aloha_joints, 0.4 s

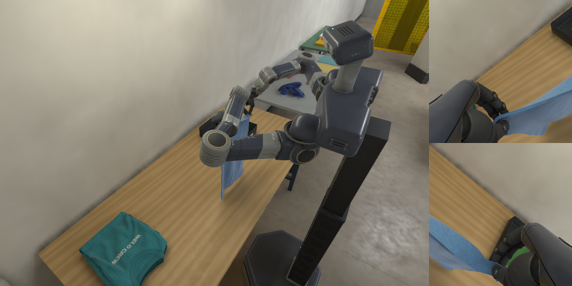R joints 43 98 -83 113 75 -84 71, 442 -124 1284, -17 0 -98, 98 0 -17, 1, tips 14 40 123, 24 55 125, 6 56 125, -10 43 56, -22 42 51. L joints 42 99 -79 112 77 -88 71, 442 119 1303, -18 0 -98, -98 0 18, 0, tips 15 -42 123, 23 -57 125, 6 -55 124, -10 -43 56, -22 -42 51. Torso joints 835. Base. Camera -24 888 1987, 43 -63 -64, -83 -56 0
[0.732, 1.721, -1.380, 1.954, 1.339, -1.533, 1.231, 0.00, 0.015, -0.042, 0.123, 0.023, -0.057, 0.125, 0.006, -0.055, 0.124, -0.010, -0.043, 0.056, -0.022, -0.042, 0.051, 0.757, 1.712, -1.448, 1.977, 1.302, -1.471, 1.246, 0.01, 0.014, 0.040, 0.123, 0.024, 0.055, 0.125, 0.006, 0.056, 0.125, -0.010, 0.043, 0.056, -0.022, 0.042, 0.051, 0.835, 0.000, 0.000, 0.000]

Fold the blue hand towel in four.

[0.704, 1.643, -1.512, 1.894, 1.192, -1.430, 1.217, 0.00, 0.017, -0.053, 0.118, 0.022, -0.051, 0.122, 0.006, -0.049, 0.122, -0.010, -0.044, 0.056, -0.021, -0.041, 0.051, 0.732, 1.617, -1.567, 1.905, 1.151, -1.370, 1.217, 0.00, 0.017, 0.056, 0.117, 0.022, 0.046, 0.121, 0.006, 0.048, 0.121, -0.010, 0.043, 0.056, -0.021, 0.042, 0.051, 0.835, 0.000, 0.000, 0.000]
